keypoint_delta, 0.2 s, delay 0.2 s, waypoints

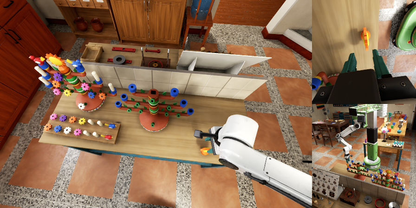R 233 583 98, 0 100 0, 1 0 -100, 40. Base. Head 20 63. Camera 720, 0 89 45, 100 0 0

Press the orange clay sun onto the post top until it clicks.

R518518490503500500497500500 E502497
